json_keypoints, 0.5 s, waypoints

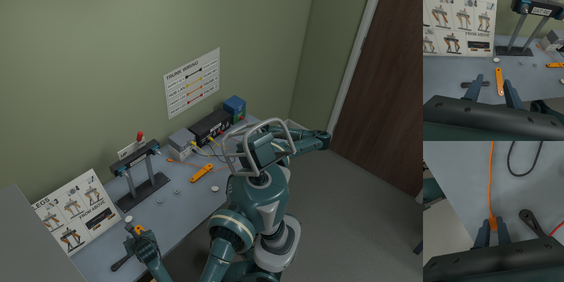R 188 -428 29, 10 17 -98, 84 -54 -1, 16. L 394 364 242, 66 -41 -63, -54 -84 -1, 45. Base. Camera -195 834 1443, 33 -63 -70, -89 -46 -1
{"right": {"points": [176.1, -448.7, 146.3, 172.6, -418.1, 28.9, 202.9, -437.6, 28.5]}, "left": {"points": [315.2, 412.9, 318.6, 376.8, 336.8, 242.0, 411.4, 391.4, 242.9]}, "base": [0.0, 0.0, 0.000]}

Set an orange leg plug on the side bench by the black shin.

{"right": {"points": [133.4, -556.8, 146.3, 134.8, -530.3, 28.9, 152.4, -539.7, 28.6]}}
